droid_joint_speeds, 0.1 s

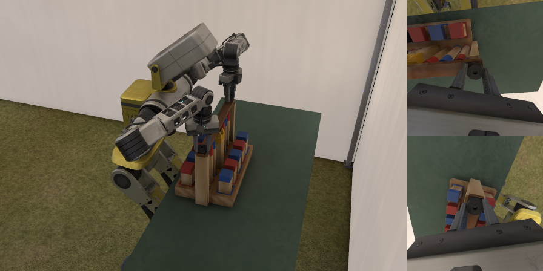R joints 147 63 -112 130 -52 97 128, 272 -227 275, 0 0 -100, -89 -45 0, 32. L joints 115 49 -75 129 -56 104 -112, 273 159 276, 0 0 -100, 31 95 0, 32. Torso joints 277. Base. Camera 641 -1367 1162, -25 78 -57, 95 30 0

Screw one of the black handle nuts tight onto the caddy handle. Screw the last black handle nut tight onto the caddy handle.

[0.00, 0.00, 0.00, 0.00, 0.00, 0.00, 0.03, 0.50, 0.00, 0.01, 0.01, 0.01, 0.00, 0.00, -0.02, 0.50, 0.000, 0.000, 0.000, 0.00]
